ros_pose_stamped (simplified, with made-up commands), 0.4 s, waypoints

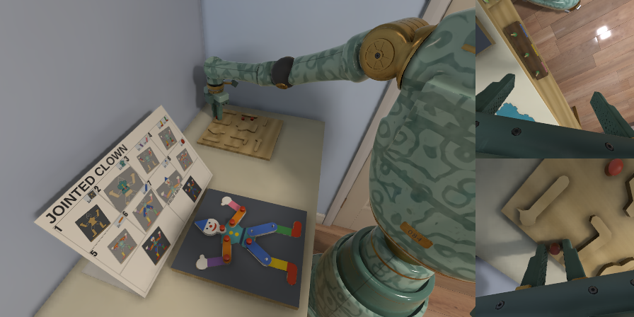R 200 -778 26, 0 0 -100, -15 99 0, 23. L 412 119 178, 0 0 -100, 0 100 0, 110. Base. Camera 596 7 603, -39 -61 -69, -85 53 1
right_pose: {position: {x: 0.1996, y: -0.7780, z: 0.0264}, orientation: {x: -0.074, y: 0.997, z: -0.001, w: 0.000}}
right_gripper: {position: 0.0230}
left_pose: {position: {x: 0.4118, y: 0.1191, z: 0.1776}, orientation: {x: 0.000, y: -1.000, z: 0.000, w: 0.000}}
left_gripper: {position: 0.1100}
base: {forward: 0.0000, left: 0.0000, turn_left: 0.000}

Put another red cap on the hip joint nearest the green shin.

right_pose: {position: {x: 0.1994, y: -0.7778, z: 0.0264}, orientation: {x: -0.074, y: 0.997, z: -0.001, w: 0.000}}
right_gripper: {position: 0.0000}
left_pose: {position: {x: 0.4118, y: 0.1192, z: 0.1776}, orientation: {x: 0.000, y: -1.000, z: 0.000, w: 0.000}}
base: {forward: 0.0000, left: 0.0001, turn_left: 0.000}
